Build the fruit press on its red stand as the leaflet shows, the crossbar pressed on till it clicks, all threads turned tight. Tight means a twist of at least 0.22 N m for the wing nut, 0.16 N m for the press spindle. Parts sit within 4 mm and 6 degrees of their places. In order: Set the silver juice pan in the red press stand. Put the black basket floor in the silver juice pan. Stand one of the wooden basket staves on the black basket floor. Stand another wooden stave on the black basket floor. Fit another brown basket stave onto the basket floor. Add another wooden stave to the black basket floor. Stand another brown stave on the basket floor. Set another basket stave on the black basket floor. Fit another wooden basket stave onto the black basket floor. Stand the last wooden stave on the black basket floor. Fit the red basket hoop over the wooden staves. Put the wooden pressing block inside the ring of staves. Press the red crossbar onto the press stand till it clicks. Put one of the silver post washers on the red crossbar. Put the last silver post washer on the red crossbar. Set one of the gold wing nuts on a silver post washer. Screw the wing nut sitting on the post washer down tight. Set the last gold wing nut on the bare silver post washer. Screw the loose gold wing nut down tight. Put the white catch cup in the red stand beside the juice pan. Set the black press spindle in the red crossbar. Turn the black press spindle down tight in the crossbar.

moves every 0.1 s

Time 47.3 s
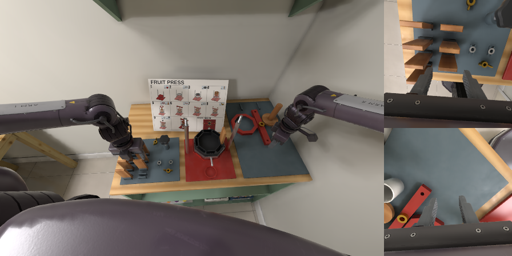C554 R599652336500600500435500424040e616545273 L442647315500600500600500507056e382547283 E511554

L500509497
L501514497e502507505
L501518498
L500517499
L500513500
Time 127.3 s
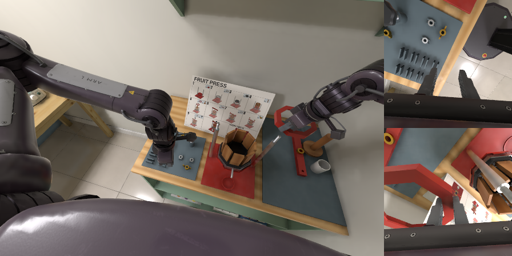C554 R592616335487597523413500451017e628539250 L480637309500600500506500400040e414536312 E511554

R461449487e495481504
R458451486e492476507
R454454486e487466509
R451458485e483461509
R449463483e482465510
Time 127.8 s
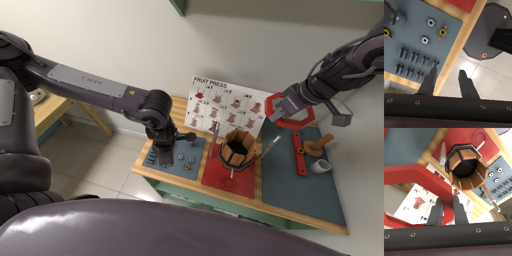C554 R569592327487597523413500451017e624524252 L480637309500600500506500400040e414536312 E511554

R446468482e478465511
R444476482e476468514
R445495482e477480521
R449515483e479492527
R466538488e485507528
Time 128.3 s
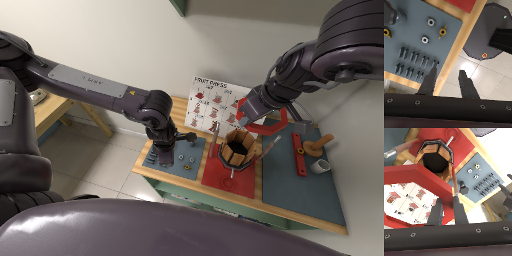C554 R541590318488597523413500450017e613511261 L480637309500600500506500400040e415536313 E511554

R484554494e494523528
R495562497e498530526
R500562498e497529523
R501554498e496526519
R500544498e496522515
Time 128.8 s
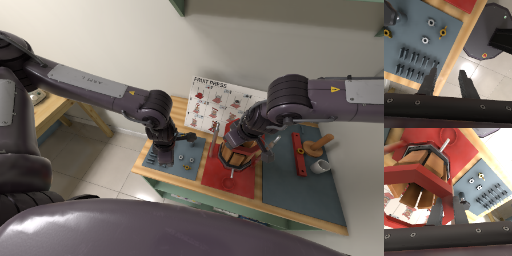C554 R538621317487597522413499450017e610524273 L480637309500600500506500400040e414536312 E511554

R500525498
hold
hold
hold
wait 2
R501500499
